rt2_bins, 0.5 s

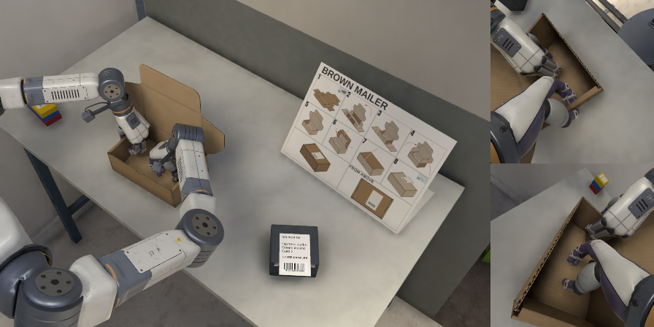R 564 62 20, 1 -10 -99, -5 99 -10, 37, tips 15 21 125, 24 72 125, 7 73 125, -10 40 66, -21 39 59. L 559 212 45, -1 37 -93, -4 93 37, 9, tips 15 -36 123, 22 -60 123, 6 -60 122, -10 -43 55, -22 -42 51. Base. Camera -1 -675 1219, 48 38 -79, 63 -78 0

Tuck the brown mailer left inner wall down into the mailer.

0 128 128 128 128 128 128 129 128 128 128 128 128 128 128 127 128 128 128 128 128 128 128 128 127 132 128 128 128 227 128 129 128 128 130 128 128 128 128 128 128 128 128 128 128 128 128 128
